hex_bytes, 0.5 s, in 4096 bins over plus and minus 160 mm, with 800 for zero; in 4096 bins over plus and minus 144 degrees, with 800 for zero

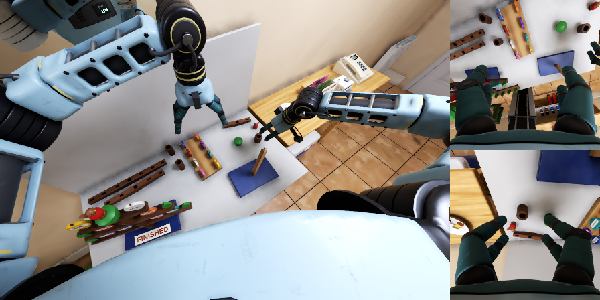R 195 515 384, -18 95 26, -85 -1 -53, 57, tips 19 -36 131, 19 37 131, -19 37 131, -19 -37 131. L -70 329 285, 0 100 0, 97 0 24, 112, tips 19 66 131, 19 -66 131, -19 -66 131, -19 66 131. Base. Head -14 60. Camera 662, 0 87 50, 100 0 0

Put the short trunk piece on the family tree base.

7A9789BA67E67A97B484E8007E980480080F80680080F8068007F1806800800800800800800000800800800800800800800800800800800800800800800800800
